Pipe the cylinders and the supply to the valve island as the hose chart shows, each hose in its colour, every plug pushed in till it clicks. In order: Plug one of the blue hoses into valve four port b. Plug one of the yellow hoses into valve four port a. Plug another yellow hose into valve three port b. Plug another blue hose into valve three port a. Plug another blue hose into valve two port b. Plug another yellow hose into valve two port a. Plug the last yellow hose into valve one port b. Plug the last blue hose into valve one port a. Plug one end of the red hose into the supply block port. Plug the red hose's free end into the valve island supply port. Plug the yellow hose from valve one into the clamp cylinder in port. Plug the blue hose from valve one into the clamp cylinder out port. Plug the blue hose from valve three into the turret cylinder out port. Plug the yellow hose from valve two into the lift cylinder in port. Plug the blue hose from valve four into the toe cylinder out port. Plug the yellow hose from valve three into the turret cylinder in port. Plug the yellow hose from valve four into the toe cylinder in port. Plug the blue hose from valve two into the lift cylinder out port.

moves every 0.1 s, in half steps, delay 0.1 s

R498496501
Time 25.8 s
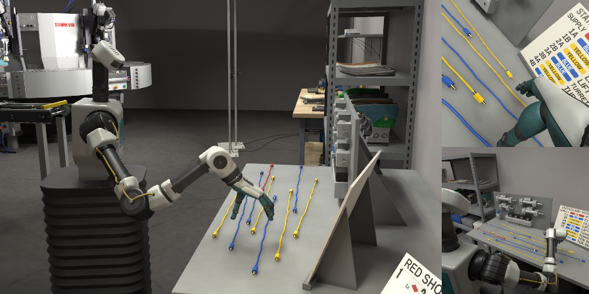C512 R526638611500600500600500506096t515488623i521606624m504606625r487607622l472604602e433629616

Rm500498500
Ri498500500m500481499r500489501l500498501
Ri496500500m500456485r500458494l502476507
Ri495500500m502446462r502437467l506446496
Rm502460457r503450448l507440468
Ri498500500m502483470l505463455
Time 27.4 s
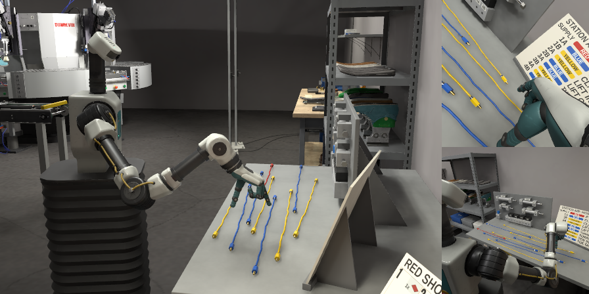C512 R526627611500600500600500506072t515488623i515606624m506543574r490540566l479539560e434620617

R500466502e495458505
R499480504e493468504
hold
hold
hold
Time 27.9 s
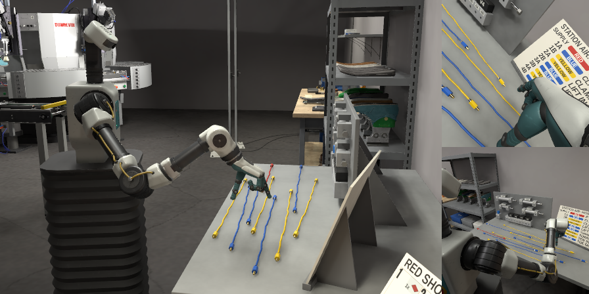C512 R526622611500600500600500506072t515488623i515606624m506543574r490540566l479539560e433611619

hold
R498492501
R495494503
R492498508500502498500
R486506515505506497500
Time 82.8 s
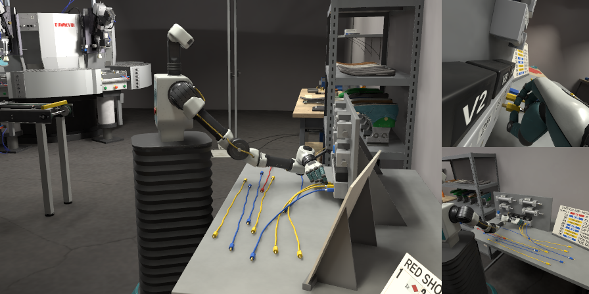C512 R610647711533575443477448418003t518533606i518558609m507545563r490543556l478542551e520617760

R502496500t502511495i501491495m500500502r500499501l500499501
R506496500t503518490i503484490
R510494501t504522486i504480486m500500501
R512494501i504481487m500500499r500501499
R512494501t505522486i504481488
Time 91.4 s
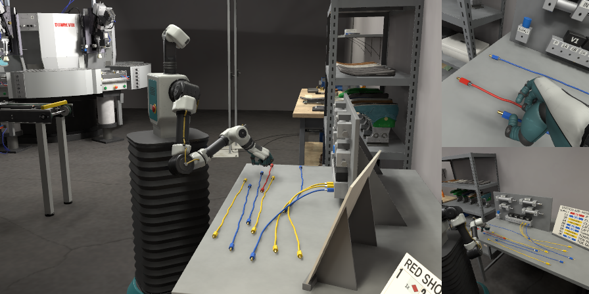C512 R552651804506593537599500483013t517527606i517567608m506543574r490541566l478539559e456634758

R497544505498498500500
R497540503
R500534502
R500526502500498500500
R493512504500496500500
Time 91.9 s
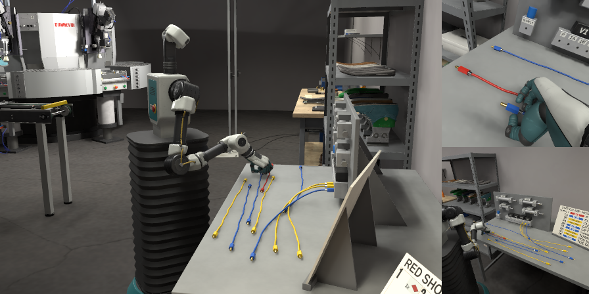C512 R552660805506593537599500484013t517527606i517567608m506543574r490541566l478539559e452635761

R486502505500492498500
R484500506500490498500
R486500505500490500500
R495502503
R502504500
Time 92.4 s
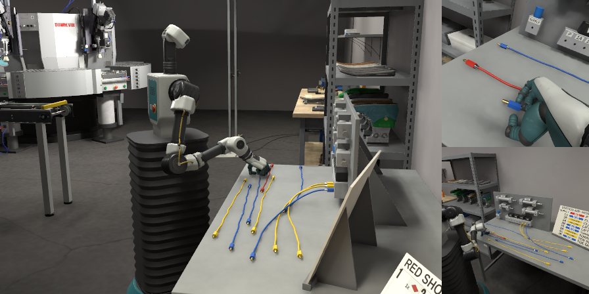C512 R548662805503593537600500492013t517527606i517567608m506543574r490541566l478539559e449633759

R504504501
R503504503
R503504503
hold
Rt500500501
hold
Rt500505501i501495501
R501502502
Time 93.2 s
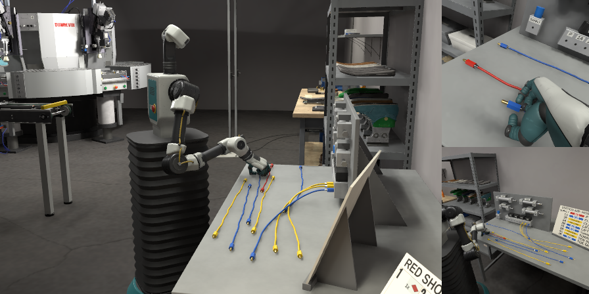C512 R549662805503593537600500492013t518527606i517566607m506543574r490541566l478539559e450633758

Ri500495500
Ri500495500
Ri500495500
Rt499499500i500499500
Rt500506497i501493496m500500499r500500498l500500499
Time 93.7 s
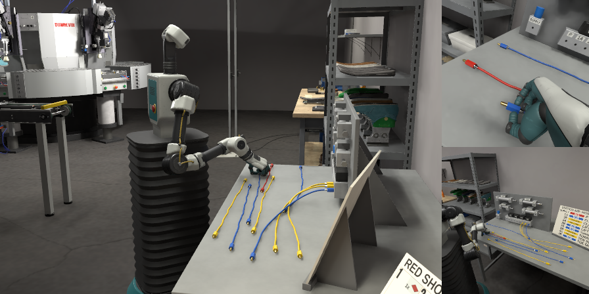C512 R549662805503593537600500492005t518532607i518560608m506544574r490541566l478539559e450633758

Rt501514492i503487491m500500497r500500497l501500497
Rt502519489i504482488r500500497
Ri503484490m500500497r500500497l501501497
Rt502519490i503483491m500500497r500500497
Rm500500497r500500497l500500498
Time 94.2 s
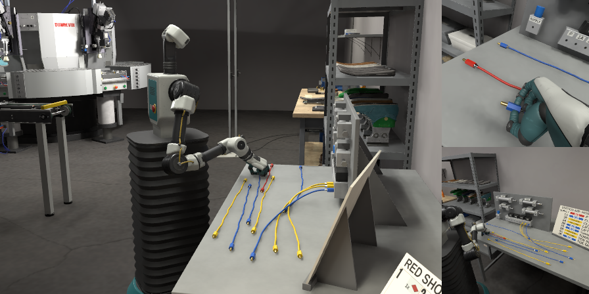C512 R549662805503593537600500492001t518534605i519557606m506544571r490541563l479540556e450633758

Ri504482490m500500497r500500497l500500498
R501498502m500500497l500500498
R501494502m500500497r500501497l500501498
R501486502
R501478504t501515491i503485492m500500497r500501498l500501498
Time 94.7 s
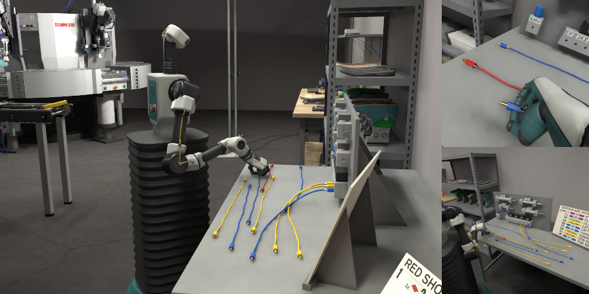C512 R549662805503593537600500492001t518534606i519557607m506544566r490541559l479540553e450633758

R501472502t501511494i502489495r500501498l500501498
R509468498499504498500t501508495i502492496m500501498
R518466492497510497500r499501499
R525468482495516495500r499501499
R528472470495520495500
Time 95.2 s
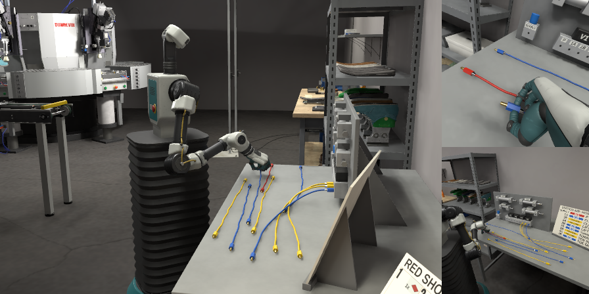C512 R551655804506593536599499488002t518534606i519558607m506544562r490542556l478542550e454633756

R534478455494524492500
R537480445492528492500
R536484441490532489500
R535486443490534489500t501509495i500491495
R532488446490534489500t501511494i501489494
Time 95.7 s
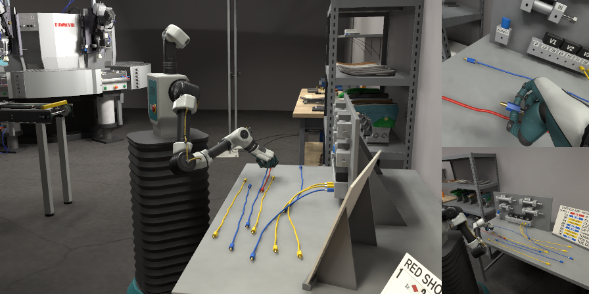C512 R561650791520594528594490466002t518534606i520558607m506545562r490543555l478542550e460629748

R532490446490534489500t502514492i502487493
R530492448490534489500t502516491i503486492
R530492448490534489500t502518489i502484490
R529492450490536489500t503519488i503482489
R529494450490536489500
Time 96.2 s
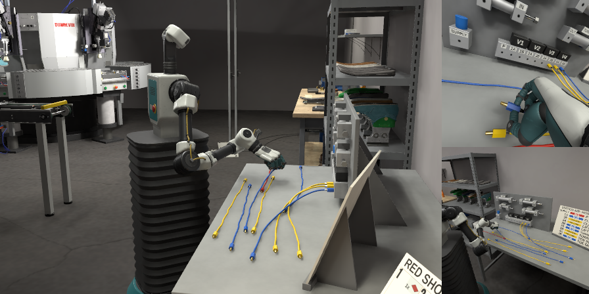C512 R570648776535593512578479441002t518534606i519557607m506545562r490543555l478542550e465629747

R529496452490534489500t503521487i503481488
R529496452488534489500t502519489i503482490
R529494452490534489500t502520488i504482489
R529494452490534489500t502521487i504481488
R531496450490534491500t502517490i503484491m500501500
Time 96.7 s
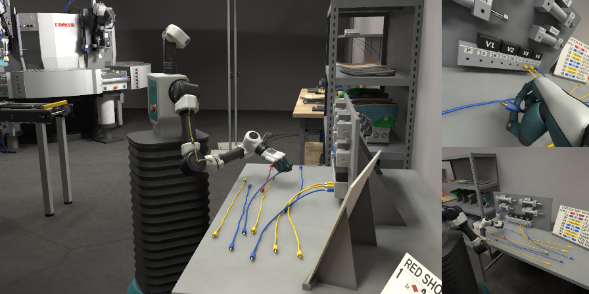C512 R578647762545589492553467422002t519534606i519557608m506545562r490543555l478542550e472631752

R531498450490534491500t501513493i502488494
R531496450490534489500t501511494i502490495
R532496448490534489500t501513493i502488494
R534498447490536489500t501510495i502491496
R537498445490534489500
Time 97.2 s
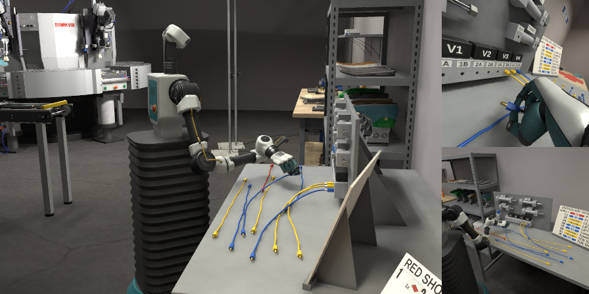C512 R587646745547583469521456413002t518534606i518557608m506545562r490543555l478542550e486631758

R540498442490534489500t501512494i502490495
R544498439490534489500t501511494i501491495
R549502438490532489500i501490494
R553502439492528490500t502514492i502488493
R552504449495520495500t502516491i503486492
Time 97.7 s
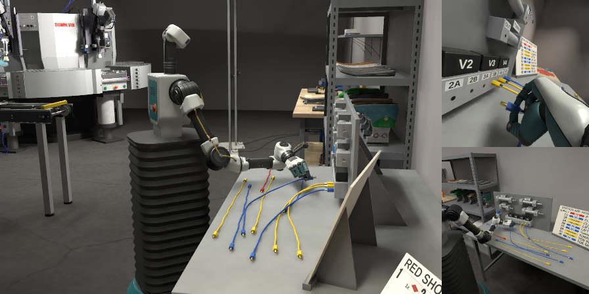C512 R598647730542576450492449415003t518534606i518557608m506545562r490543555l478542550e500628764

R546504464t502518489i503484491
R527502482t503520488i504483489
R507498496500500498500t503522487i504481488
Rt503520488i504483489
Rt502515491i503486492m500500499
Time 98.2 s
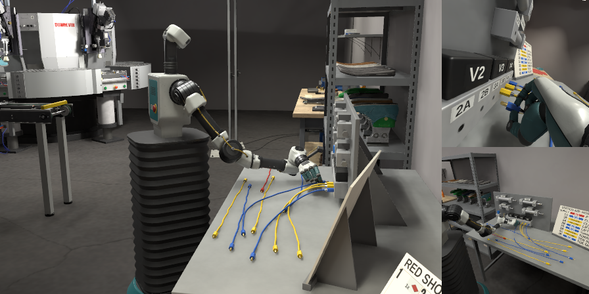C512 R607649722539574445482447417002t519534606i518557608m506545562r490543555l478542550e512622769

Rt501511494i502491495r500501499
Rt501510495i502491496
R498494500
R496494499m500500501r500500501
hold
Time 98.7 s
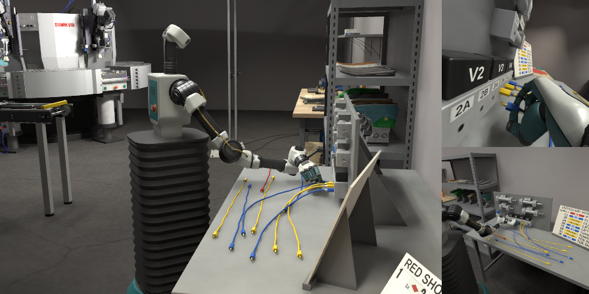C512 R607648722539574445483447417003t519534606i519557608m506545561r490543555l478542550e512622769

hold
hold
hold
R509490498499502504500
R518486494500506508500
R520488495
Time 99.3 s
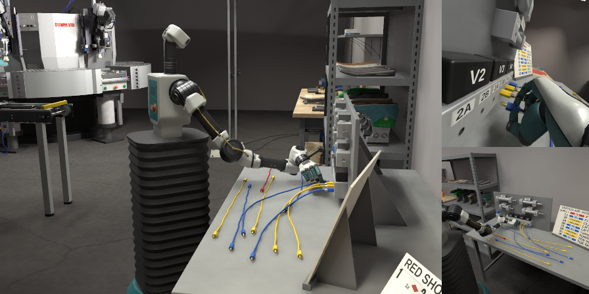C512 R609648721537574444483447417003t519534606i520557608m506545562r490543556l478542550e513621769

R513494497
R506496500
R504494499500500500500
R502496500
hold
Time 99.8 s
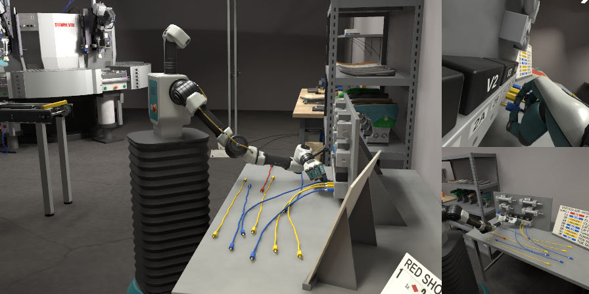C512 R612647720535575444483447417003t518534606i520557608m506545562r490543556l478542550e519617772

hold
hold
R499492504t502508496i500493496
R500490506t502506497i500494497
Rt501505498i500495498
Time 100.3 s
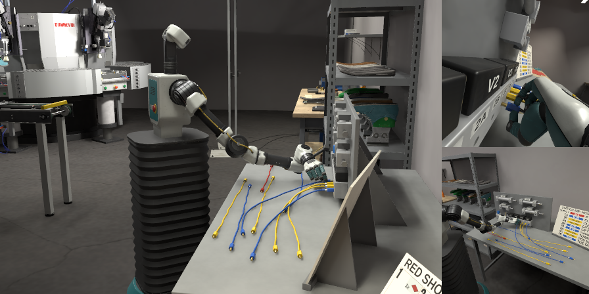C512 R612647721535575444483447417003t519533607i518557608m506545562r490543556l478542550e520617772

R501492502t501504498i501496499l500500501
Ri501496498m500499501
Rt501505497
hold
hold
R502496500t501510495i501490495m500500501r500499501l501499501
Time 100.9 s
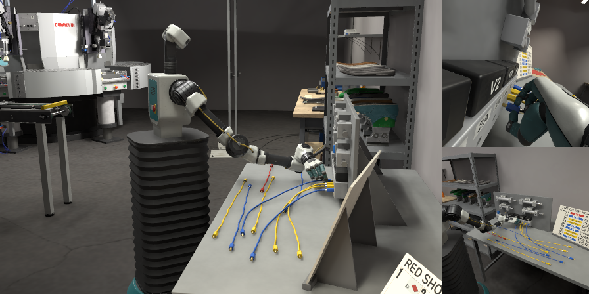C512 R613646721535575444483447417003t519533607i519558608m506545563r490543556l478542551e520616773

R504496499t502517490i503484490m500500502
R508496500t503522487i504480487m500500501
R510496501t503522486m500500499r500500499
R512494501l500501499
R515494500t503522486i504481487r500501499
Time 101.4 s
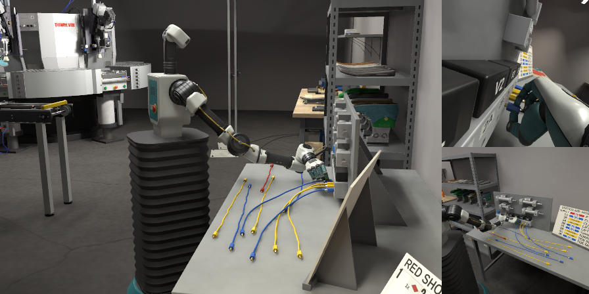C512 R614647720535575444483447417002t518534606i519557608m506544564r490542557l478541552e523614774

R518494501
R518494501
R516494502
R516494500t504521487i505480486m500501499
hold
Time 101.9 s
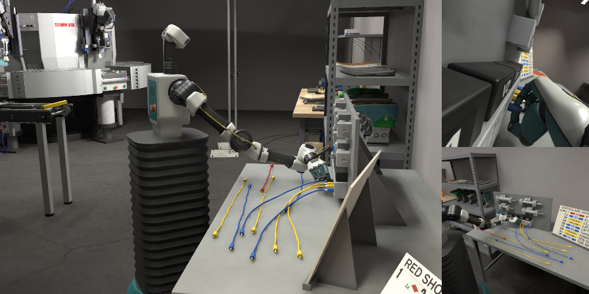C512 R616647720534575444482446417002t516534606i518557608m506544563r490543556l478542551e525611776

hold
hold
R502494500
R492494500
R487494501
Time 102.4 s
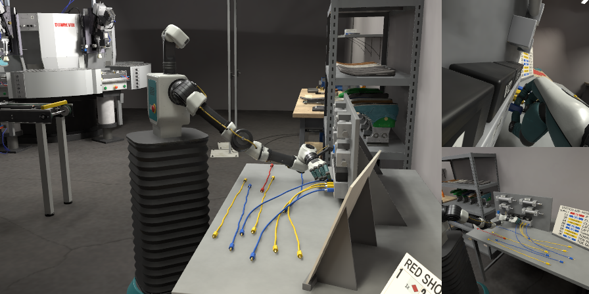C512 R616647720535575444482447417002t516535606i518557608m506545562r490543556l478542551e524613775

R487494503
Rt503519489i504481488r500500499
R489494503t502516491i503484490
Rt503518489i504482488
Rt503520487i504480486
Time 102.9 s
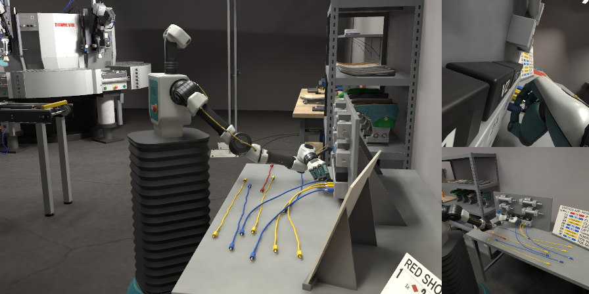C512 R616647720535575444483447417002t517534606i519557609m506545562r490543556l478542551e523614774

Rt502516490i503484489
R496494501t500506497i501494497
R498494501t500499500i501501500
R498494501t500496501i500503500
R498496500t500495501i500505500
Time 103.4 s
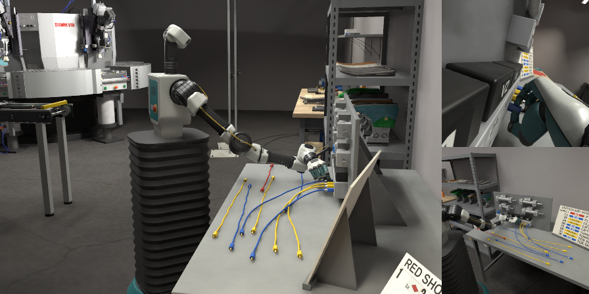C512 R615646720535575444483447417004t517533607i519559609m506545562r490543556l478542551e523613774

Rt500491501i499510499m500499505r500498504l500498504
Rt501494500i499507499m500498507l500499503
Rt501499499i499503499m500498507r500498507l501498506
R495494505m500500506l501500503
R488488515501494502500t500502499m500500505r500500504l500500503
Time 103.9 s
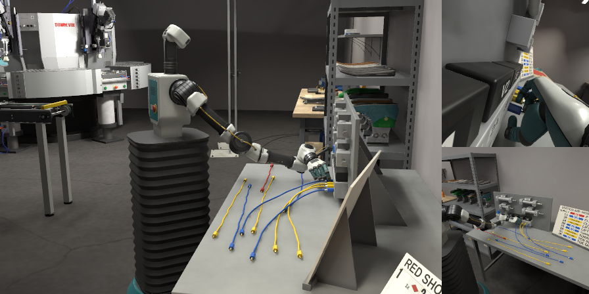C512 R616646720535575444483447417014t517526607i518567608m506543570r490541562l478540556e523613775

R482482529503488503500r500500502l500500502
R479478540503484503500r500500502
R481480549505482505500
R482482562506478508500r500500501l501500501
R484484570508472508500
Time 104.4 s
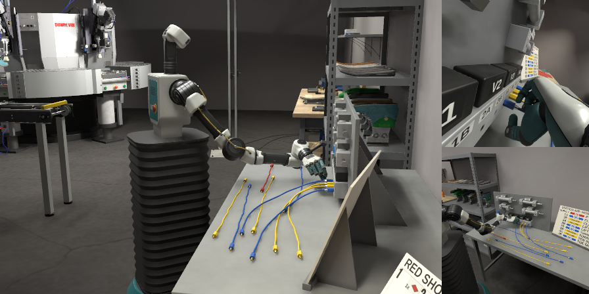C512 R612643730539578451495449414013t517527606i518567608m506543574r490540565l478540558e513622771

R486486573510468509500
R488488573510466509500
R488490571510466509500
R491492570510466509500
R492492566510466509500
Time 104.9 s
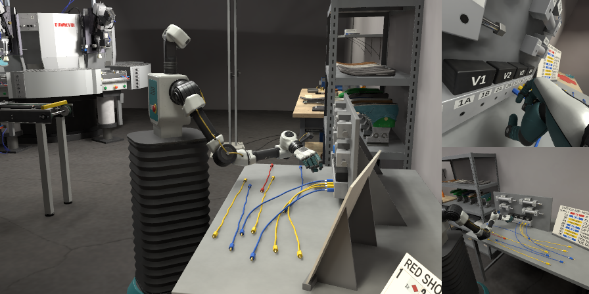C512 R609641747543585469522457413013t517527606i518567608m506543574r490541566l479540559e505627770

R492492564510466509500
R492492564510466509500
R492494564510466509500
R494494563510466509500
R494496563510466509500
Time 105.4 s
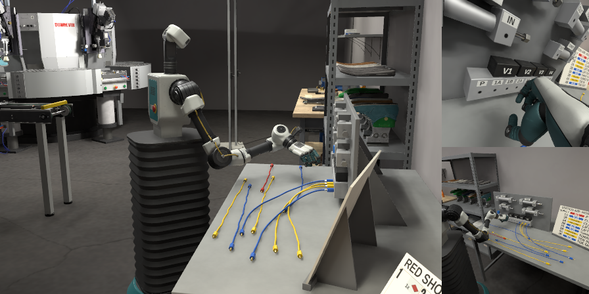C512 R608640765542590490551467421013t517527606i518567608m506543574r490541566l479540559e500630771

R494496563510464511500
R494496563510464511500
R496496565510466509500
R495498567510466509500
R495500567510466509500
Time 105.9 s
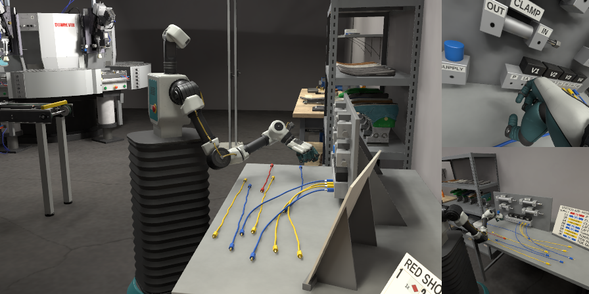C512 R607640782534594510576479439013t517527606i518567608m506543574r490541566l479540559e499631773

R495498567510466509500
R494500571510466509500
R496500573510466509500
R495504577510466509500
R495506583510466509500
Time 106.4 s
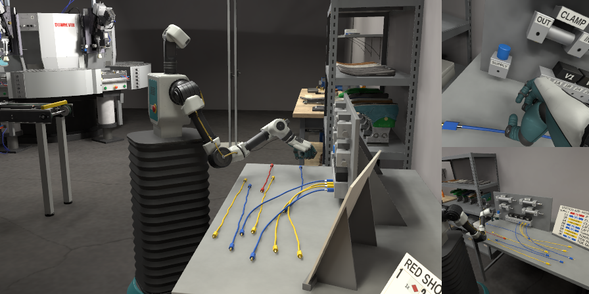C512 R605642803519594528594491467013t517527606i518567608m506543574r490541566l479540559e502631780

R496512590510468509500
R495514592510472509500
R496524581505484505500
R496530563
R495520538
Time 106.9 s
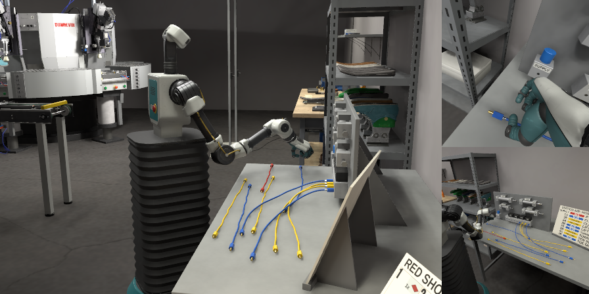C512 R604646824505593537599500488013t517527606i518567608m506543574r490541566l479540559e504630792

hold
hold
hold
hold
hold
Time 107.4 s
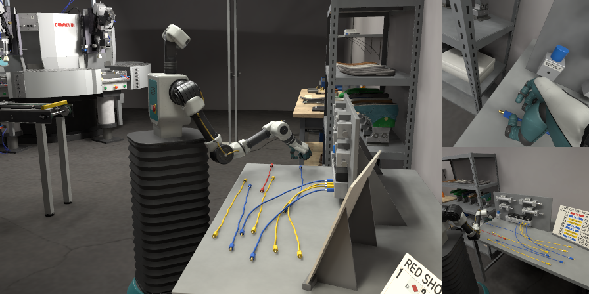C512 R604649828505593537599500488013t517527606i518567608m506543574r490541566l479540559e502631796

R500518502
R502540500
R500552500502498500500
R500546500
R498538500500500500500
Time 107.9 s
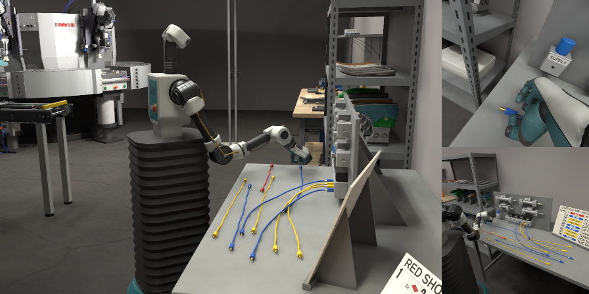C512 R604656828504593538599500489013t517527606i518567608m506543574r490541566l479540559e501632795

R498526501
R497512503
R498504501
hold
hold
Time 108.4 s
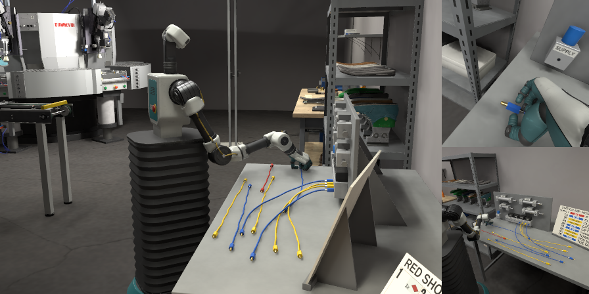C512 R604662828505593538599500489013t518527606i518567607m506543574r490541566l479540559e500632795

R498502501t500504501i500495501
hold
Ri500495500
Rt500503500i501495500
Ri501495500
Rt499498500i500495500
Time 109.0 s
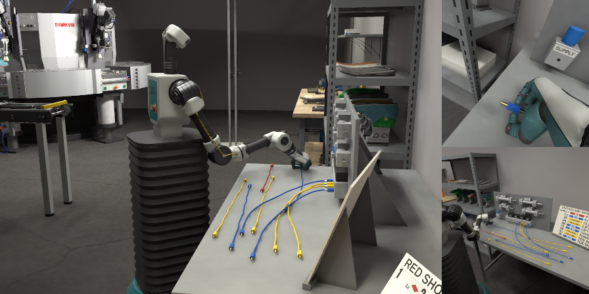C512 R604662828505593538599500489006t518531606i518561608m506543574r490541566l479540559e500632795

Rt500505497i501494496m500500499r500500499l500500499
Rt501514493i502488492m500500497r500500497l500500497
Rt502521489i504484488m500500497
Rt502518490i504484490m500500497r500500497l500500498
Rt502519490i504483491m500500497r500500497l501500498
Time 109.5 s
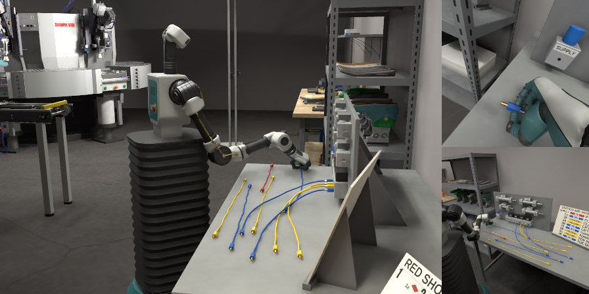C512 R604662829504593538599500489002t518533605i519557606m506543571r490540563l479540557e500632795

Rm500500497l501501498
R498498501m500500497r500500497l500501498
R498494501m500500497l500500498
R498486501t502519489i504482489m500500497r500501497l500500498
R498476501t501517490i503484490m500500497l500501498
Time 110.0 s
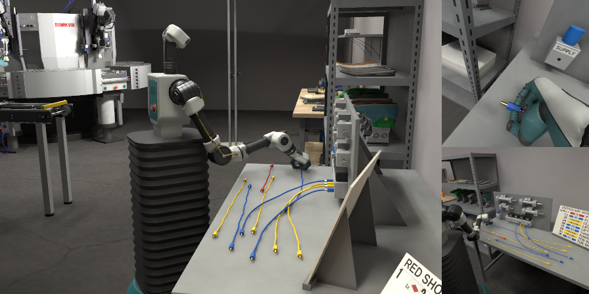C512 R604662828504593537599500489001t518534606i519557607m506543567r490540559l479540554e500632795

R499470498t501513492i503487493m500500497r500501498l500501498
R497466489499506498500t500508495i501491496m500501498r499501498l500501498
R495462478497512497500t501508496i502492497
R491466463495518495500m500502499r499501499
R492472450494522492500i502492496r500502499
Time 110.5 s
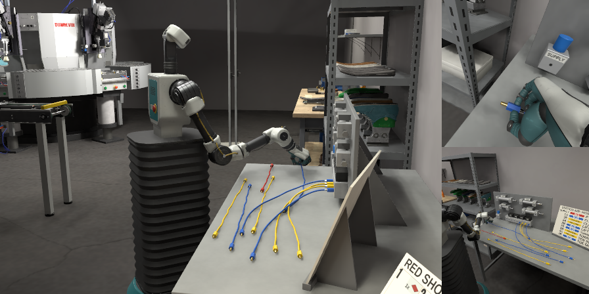C512 R604655826507593536599499484002t518534606i518558607m506544563r490542556l478542551e500632795

R491478438492526492500
R491478430490530491500
R489482429490534489500
R491486432490536489500t502511494i501490495
R492488434490536489500t502513492i501488493
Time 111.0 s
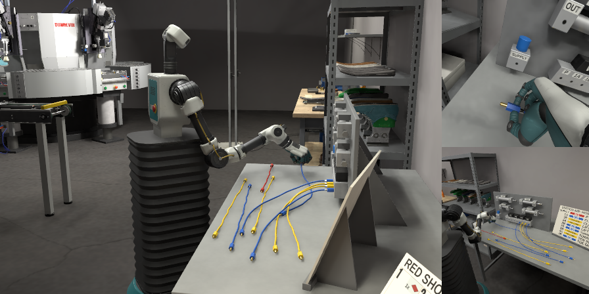C512 R603650809522594526591489461003t518534606i520558607m506546562r490544555l478542550e495634788

R492488436490536489500t502515491i501486492r500500501
R491490438490536489500t502517490i502485491
R493490436488536489500t502516490
R495492439488536489500t502511493i500489494r500500499
R494494441490536489500t502510494i501490495
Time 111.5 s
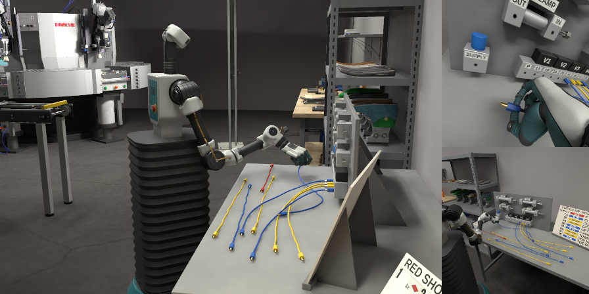C512 R602648791537592508572477435002t517534606i520557607m506546562r490543556l478542550e492635783

R494494441490536489500t502512493i502489494
R496494441488534489500t501508495i501492496
R496494441488534489500
R497494439490536489500
R497496439490536489500
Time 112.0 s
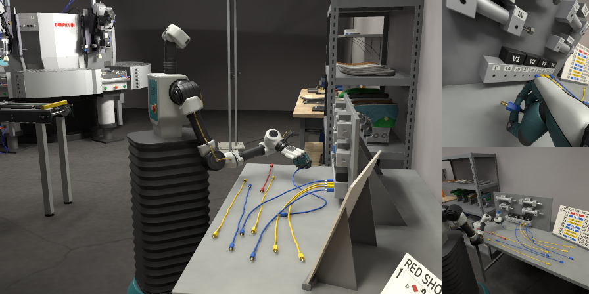C512 R602647772546587485542463417003t518534606i518558607m506546562r490543555l478542550e494634779

R497496437490536489500
R500496434490536489500
R503496433490536489500
R504498429488536489500
R505498425488536489500
